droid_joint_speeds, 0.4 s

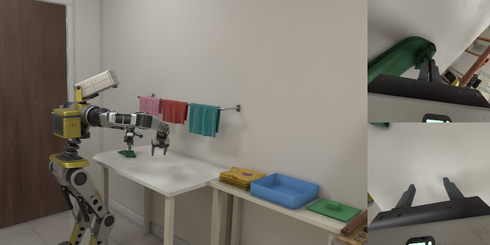R joints 102 74 -117 107 105 -54 -41, 428 -292 95, 17 39 -91, 91 -42 0, 71. L joints 64 28 -77 79 108 -79 6, 416 32 48, -39 -52 -76, -45 -61 65, 4. Torso joints 398. Base. Camera -915 -1939 649, 68 72 -16, 73 -68 4

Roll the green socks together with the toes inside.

[0.00, 0.00, 0.00, 0.00, 0.00, 0.00, 0.00, 0.36, -0.07, 0.00, 0.05, -0.13, 0.11, -0.02, -0.12, 1.00, 0.000, 0.000, 0.000, 0.000]
